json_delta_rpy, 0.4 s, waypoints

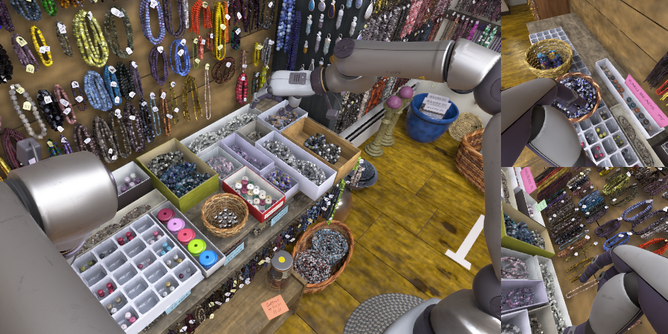R 666 -247 175, 50 -3 -86, 66 66 36, 40, tips 16 9 137, 26 94 138, 5 36 98, -11 31 88. L 558 339 256, 42 -36 -83, -12 -93 34, 106, tips 17 12 136, 28 -115 137, 5 -116 138, -18 -116 134. Camera 186 335 725, 47 -51 -72, -70 -71 5

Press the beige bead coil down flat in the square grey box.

{"right": {"position": {"x": -5.9, "y": -0.4, "z": 3.2}, "rotation": {"roll": 0.1, "pitch": -1.6, "yaw": 0.0}, "thumb": {"thumb_x": 0.1, "thumb_y": -0.2, "thumb_z": 0.0}, "index": {"index_x": -0.2, "index_y": 0.2, "index_z": 0.0}, "middle": {"middle_x": 0.0, "middle_y": 0.4, "middle_z": 0.7}, "ring": {"ring_x": 0.0, "ring_y": -0.2, "ring_z": 0.3}}, "left": {"position": {"x": 0.1, "y": 0.0, "z": -0.1}, "rotation": {"roll": 0.1, "pitch": 0.0, "yaw": 0.0}}}
